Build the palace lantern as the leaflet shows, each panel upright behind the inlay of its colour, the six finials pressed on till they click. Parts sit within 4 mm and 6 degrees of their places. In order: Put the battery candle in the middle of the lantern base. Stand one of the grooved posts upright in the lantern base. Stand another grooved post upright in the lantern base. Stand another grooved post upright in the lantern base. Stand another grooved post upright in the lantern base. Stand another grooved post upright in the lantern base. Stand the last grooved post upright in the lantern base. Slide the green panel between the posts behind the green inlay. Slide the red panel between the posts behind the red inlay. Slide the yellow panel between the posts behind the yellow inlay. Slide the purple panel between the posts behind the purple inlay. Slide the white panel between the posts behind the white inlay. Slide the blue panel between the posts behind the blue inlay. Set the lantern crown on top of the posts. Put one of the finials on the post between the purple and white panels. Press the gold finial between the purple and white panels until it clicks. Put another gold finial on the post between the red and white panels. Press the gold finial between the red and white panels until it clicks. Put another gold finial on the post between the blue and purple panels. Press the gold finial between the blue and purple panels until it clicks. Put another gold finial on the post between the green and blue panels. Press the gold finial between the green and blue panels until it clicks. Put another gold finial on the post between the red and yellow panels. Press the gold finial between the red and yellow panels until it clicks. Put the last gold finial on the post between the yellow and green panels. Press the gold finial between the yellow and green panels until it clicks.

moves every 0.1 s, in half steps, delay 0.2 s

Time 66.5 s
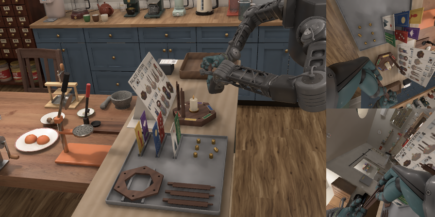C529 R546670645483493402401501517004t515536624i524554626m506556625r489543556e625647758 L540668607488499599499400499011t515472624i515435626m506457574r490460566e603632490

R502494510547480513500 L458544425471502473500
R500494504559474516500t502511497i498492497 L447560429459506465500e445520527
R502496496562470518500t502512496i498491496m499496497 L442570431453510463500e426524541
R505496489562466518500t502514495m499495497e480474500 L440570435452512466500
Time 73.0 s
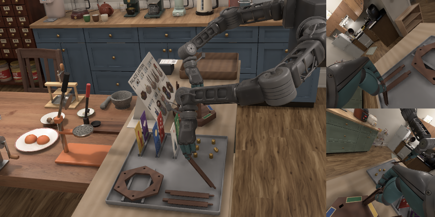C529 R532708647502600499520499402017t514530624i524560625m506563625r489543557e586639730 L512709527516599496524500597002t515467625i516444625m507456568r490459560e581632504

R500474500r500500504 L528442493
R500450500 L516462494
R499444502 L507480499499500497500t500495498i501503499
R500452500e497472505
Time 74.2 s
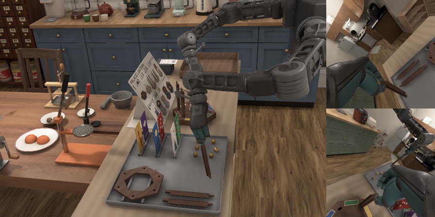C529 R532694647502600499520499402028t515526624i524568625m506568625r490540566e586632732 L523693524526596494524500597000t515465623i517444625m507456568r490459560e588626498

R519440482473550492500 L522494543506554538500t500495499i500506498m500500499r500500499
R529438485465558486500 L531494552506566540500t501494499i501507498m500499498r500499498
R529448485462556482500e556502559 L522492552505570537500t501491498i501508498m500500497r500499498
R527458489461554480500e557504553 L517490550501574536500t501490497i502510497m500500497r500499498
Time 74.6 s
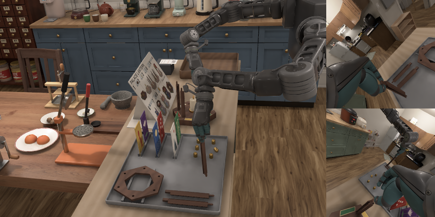C529 R534688645504599489501489401028t515526624i524568625m506568625r490540566e590632738 L525692529511599493542502591001t515466624i516444625m507456568r490459560e595625493

R530468492458552476500e560508550 L517492550496576531500t501488496i502512496m500499497r500499498
R529478494456550475500 L513492548494578528500t501487496i502513495
R524482496457546473500 L508492545493578525500t502486495i502515494
R524488496454546470500 L506490545493580525500r500500499
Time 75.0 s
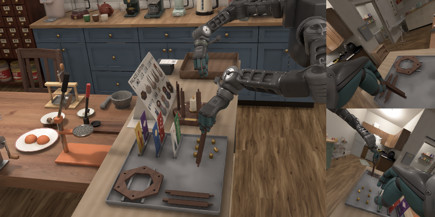C529 R541678641508591458459465416028t515526624i524568625m506568625r490540566e603633750 L528690540482598496581517556001t515465624i516443626m507456564r490457557e611623486

R524492496453546469500 L504490544493580523500
R522496495451544468500 L502492543496580522500
R518496495451542468500 L498490541499578522500
R516498494451542468500 L496488538501570521500
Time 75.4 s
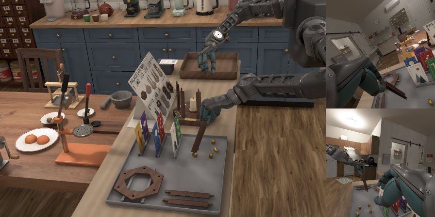C529 R546674639505569428426455451028t515526624i524568625m506568625r490540566e614636757 L529688551465593507594535501001t515465624i516444625m507455563r490457556e625620483

R516500494454538470500 L495490535505560518500
R511502496464530477500 L495494524506544511500
R506502496474520484500 L496496514504526506500
R504500495479516488500 L496494509505518504500t502488496i502512495
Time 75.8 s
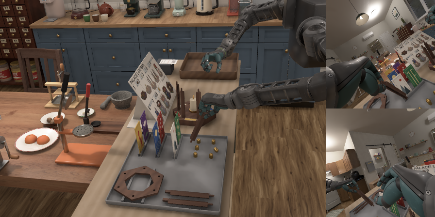C529 R549672638495543410408463488028t515526624i524568625m506568625r490540566e623646758 L529686560460588526578548459001t515465624i516444625m507455563r490457556e629620482

R504500495480516491500 L498496510505516504500t501493498i501507498
R504500495481516489500 L498496510505516504500t501494498i501506498
R504502495477518487500e510532487 L499494513506520505500m500501501r500500501
R503502495472522485500 L496492518509526509500e481510502
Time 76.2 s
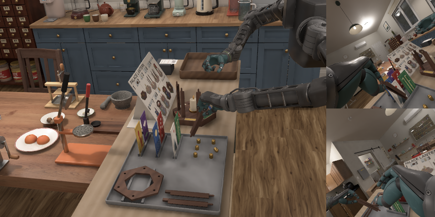C529 R550671637483524404404475511028t515526624i524568625m506568625r490540566e626652756 L528685564462584538564553445001t515466624i516444625m507455563r490457556e629625482

R503502493468526483500 L497492521511530510500e463490503
R502500492474522486500 L495490524515534509500e442470506
R503500495481516489500 L494486528523538513500e422458512
R502500496487510494500e502514492 L492480532533544515500i501507498e405464524
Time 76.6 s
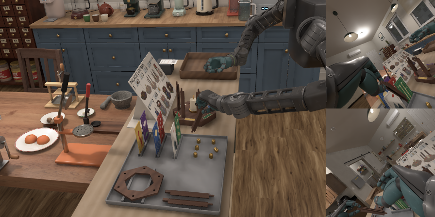C529 R550671636469508405405491530028t515526624i524568625m506568625r490540566e628659753 L528683568466580550550560438001t515466624i516443626m507456564r490457557e625627483

Re503512493 L492476536543548518500e394486534
R498500499498502499500e503506499 L496476542552550516500t502491498i502510497e390516546
Re503504499 L499474539558546512500t502490497i502512496m500500499e399540552
L504476533562542509500t502487496i502514495r500500499e409550559
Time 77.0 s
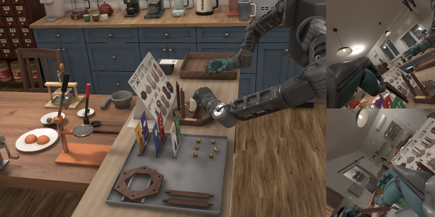C529 R551671635462500408408499538028t515526624i524568625m506568625r490540566e628663750 L527679575478562575524578442001t515466624i516443626m507456564r490457557e606620488

L510476527563538507500t502486495i502515494m500499499e414554566
L510478522557534505500
L508484515542524504500t502486496
L507492508524514500500
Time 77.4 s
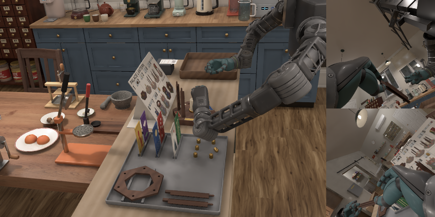C529 R550671635461500408408500539028t515526624i524568625m506568625r490540566e628664750 L528671583502521598504598479001t515465624i516444626m507455563r490457556e585630500

L504496502511506501500t502488497i502512496
Lt501493498i501508497
L499498502500502500500t501494499i501506498
Lm500501501r500500501
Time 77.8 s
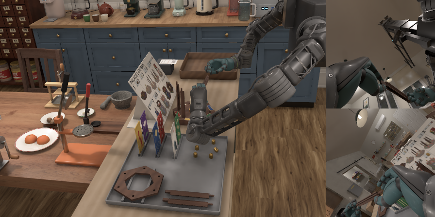C529 R550671635461500408408500539028t515526624i524568625m506568625r490540566e628664750 L530668585513500599501600500001t515465624i516444626m507455563r490457556e579636507

L500500500t501494498
hold
hold
hold
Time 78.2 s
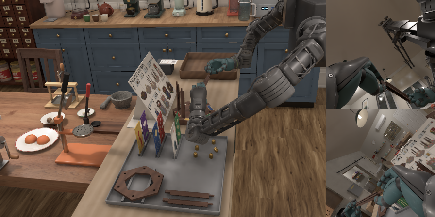C529 R550671635461500408408500539028t515526624i524568625m506568625r490540566e628664750 L530668586514500599501600500001t515466624i516443626m507455564r490457556e579636507

R483516499487490505500
R464530497474480508500
R465532486478482505500
R473520477486488502500
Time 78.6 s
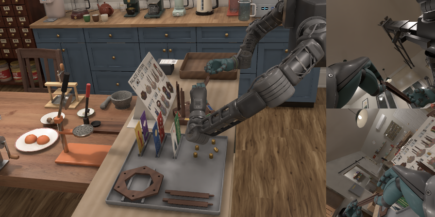C529 R549672635464495407407500536028t515526624i524568625m506568625r490540566e629665749 L530668586514500599501600500001t515466624i516443626m507456564r490457557e579636507

R481506469491494500500
R486498465
R488494464500500500500
R490494469
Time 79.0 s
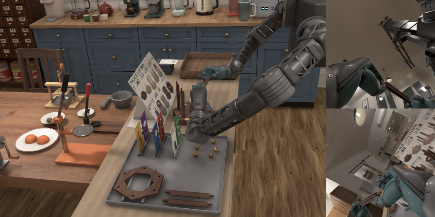C529 R543675630474482405404501526028t515526624i524568625m506568625r490540566e627672743 L530668585514500599501600500001t515466624i516443626m507456564r490457557e579636507

R493496477
R498498486t500504500i500496500m500495500
R498500495
Rt500504500i500496500m500495500
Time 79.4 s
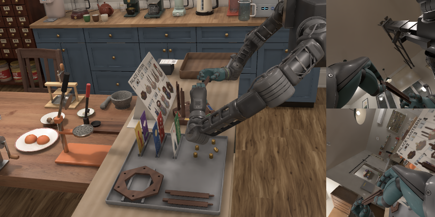C529 R541674624474482405404501526028t515526624i524568625m506568625r490540566e623675738 L530668585514500599501600500001t515466624i516443626m507456564r490457557e579636507

R500500500t500503500i500496500m500495500
Rt500503500i500496500m500495500
Rt500503500i500496500m500495500
Rt499503500i500496500m500495500
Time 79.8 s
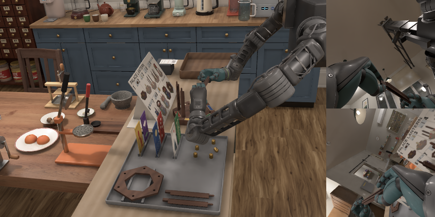C529 R541674623474482405404501526019t515530624i524564625m506563625r490540566e622675737 L530668586514500599501600500001t515466624i516443626m507456564r490457557e579636507

Rt499504500i500496500m500495500
Rt500504500i500495500m500495500
Rt500499500i500495500m500499500
Ri500495500
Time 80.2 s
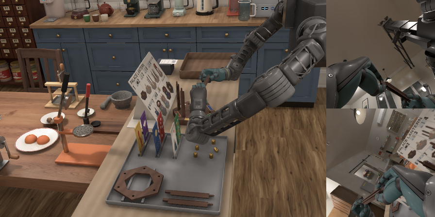C529 R541674623474482405404501526009t515533624i524558625m507556626r490540566e622675737 L530668585514500599501600500001t515466624i516443626m507456564r490457557e579636507

Ri499495500
Rt501509498i499499499m499495498
Rt502514496i499498498m499493497r500500497
Rt501510498i499500499m500496499
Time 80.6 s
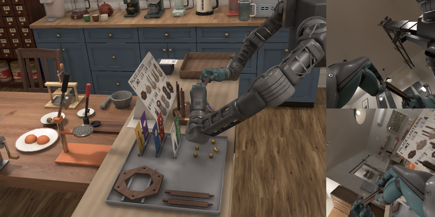C529 R541674623474482405404501526008t515532624i524553626m507555626r490540566e622675737 L530668585514500599501600500001t515466624i516443626m507456564r490457557e579636507

Rt501509498i499497499m500495498r500500497
Rt501510497i499495498r500500497
Rt501511497i499494498m499493497
Rr500500497
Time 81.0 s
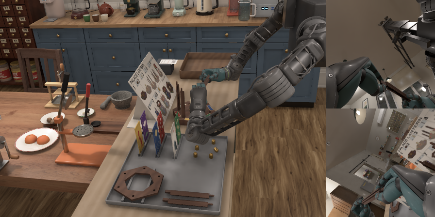C529 R541674623474482405404501526005t515535624i524555625m506555626r490541563e622675737 L530668585514500599501600500001t515466624i516443626m507456564r490457557e579636507

Rr500501497 Lt501496499i501506498m500500501
Rm500494497 Lt500499500i500502500m500500501
Lt500501500i500499500m500500499
Rr500501498 Lt500503500i500497500m500500499
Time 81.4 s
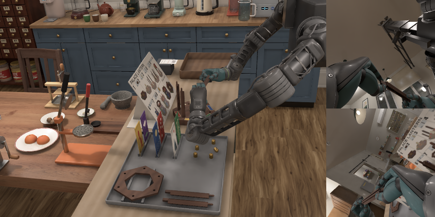C529 R541674623474482405404501526004t515535624i524554625m506554626r490541559e622675737 L530668585514500599501600500001t516466624i516443626m507456564r490457557e579636507

Lt500505500i500495500
Lt500506500i499492499m500500502r500502504
Li499495499m500501507r500501505
Lr500501505
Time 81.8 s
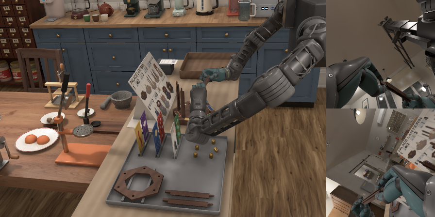C529 R541674623474482405404501526004t515535624i524554625m506554625r490542557e622675737 L530668585514500599501600500006t515469624i516440626m507456564r490457557e579636507

Lt500499500r500501505
Lt500498500m499499503
Lm499500502r500501503
L501500498m500500502
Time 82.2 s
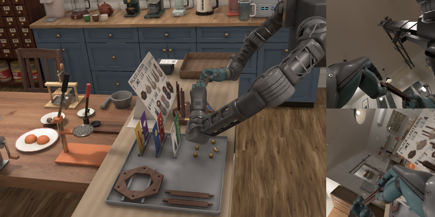C529 R541674623474482405404501526004t515535624i524554625m506554625r490542556e622675737 L530668585514500599501600500012t515473624i515435625m507457570r490459563e579636507

Lm500500502
Lm500500502
hold
hold
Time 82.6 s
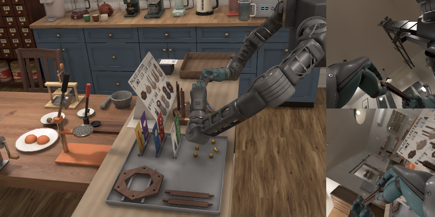C529 R541674623474482405404501526004t515535624i524554625m506554625r490542556e622675737 L530668585514500599501600500011t515471624i515435625m506457573r490460566e579636507

R500494513500496500500t500511496r500501499 L488496468499498497500
R502484529503492499500 L479496437494496493500
R494460541507482494500e495442553 L475510431483490483500
R488436550513472491500 L474526442472482469500
R483424569521466483500t500512496 L473540450465474457500
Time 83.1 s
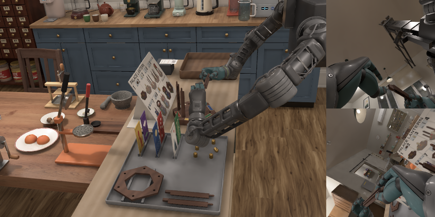C529 R541673626477483404403501524004t515535624i524554625m506554625r490543555e623673740 L528668579512501599503600498011t515471624i515435625m506457574r490460566e581635505

R487426580526466477500t500513496m500493497 L473550454461470451500
R494440583526474477500t500515495i498494497m500492496 L476546462466470455500
R496460580525484479500m499492496e524394544 L478538468472472461500
R499474577526490477500e532424530 L481538469474472461500
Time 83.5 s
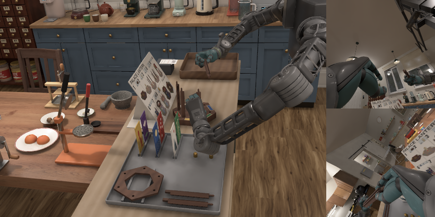C529 R539659639498499400401511501004t515535624i524554625m506554625r490543555e621649756 L521677567500524597534591477011t515471624i515435625m506457574r490460566e590630497

R502484589532494473500e541432526 L477544465472466456500e553488472
R505492604538498471500 L472552461471460449500e555490473
R506504611539506469500 L469556457470454446500
R506516611539512469500 L467554456472450447500
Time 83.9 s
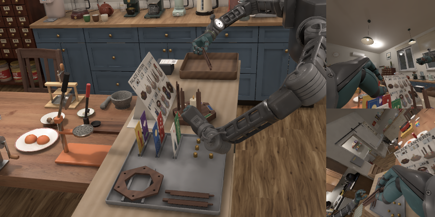C529 R540653657509519402404529497004t514535624i523554625m506554625r490543555e628629764 L516687560490546588565570471011t515471624i515435625m506457574r490460566e600627491

R505530608540518470500 L467554456473448450500
R506540606540522470500 L468556459474446451500
R505552602539528474500 L466556460475442453500
R502560596538532476500 L467558458476440456500
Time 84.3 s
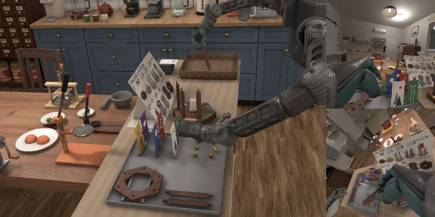C529 R541657681508544411414549516004t514535624i523554625m506554625r490543555e638622767 L509700550484568572594533489011t515471624i515435625m506457574r490460566e607625487

R499572588537536478500 L468560459476438456500
R496580580538538480500 L466556460477436460500e454520523
R495590568536540484500 L466556460476436462500e437528535
R491594553535542486500 L466560460475434464500e423528548
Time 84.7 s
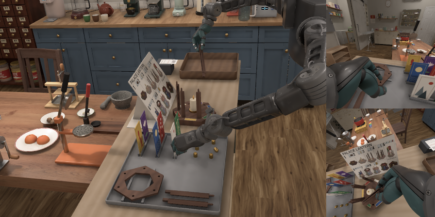C529 R541671703499566425432555550004t514535624i523554625m506554625r490543555e642621767 L502713540484584551596500530011t515471624i515435625m506457574r490460566e603626489

R486598540532542488500 L463560461473434468500e409528563
R483594527528538491500e439518485 L461560460470434470500
R489572515522528495500 L465558462468436474500
R490546507514518498500 L467556467471440478500
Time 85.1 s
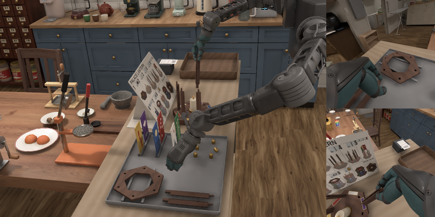C529 R539691717487584447459544580004t514535624i523554625m506554625r490543555e635624766 L495726530489596527568487572011t515471624i515435625m506457574r490460566e588632498

R496526503507510499500t499512496i499495498 L475544477477454483500
R498512499503504499500t499510497i500497499m500494497 L484528486484470488500
L493514492
L498506499496496498500
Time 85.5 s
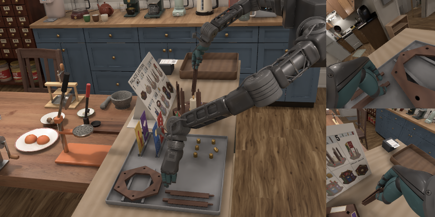C529 R537702720482589459473536590004t514535624i523554625m506554625r490543555e627626764 L488737522498600505531496595011t515471624i515435625m506457574r490460566e571641518

hold
L500502500
hold
hold
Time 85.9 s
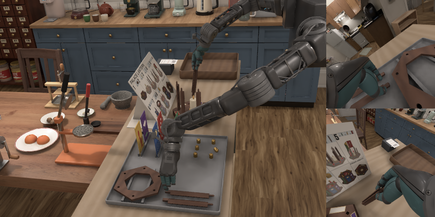C529 R537703720482590459474536590004t514535624i524554625m506554625r490543555e627626763 L488739521501600500524499597011t515471624i515435625m506457574r490460566e569643523

hold
R481502460496498503500 L497514501
R464504426494498504500 L497526501
R469510435495498502500 L498528499
R486514469 L501526498
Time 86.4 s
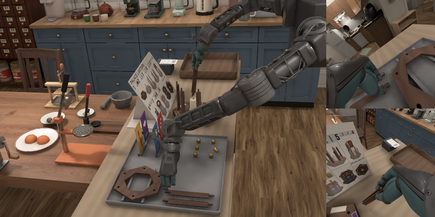C529 R536703719482589459474536590004t514535624i524554625m506554625r490543555e625627763 L488740521501600500524499597011t515471624i515435625m506457574r490460566e568644524

R497516492 L503522504
R500514500 L499514502t499496500i500504500
R499510497e493496497
R498510495 Lt500496500
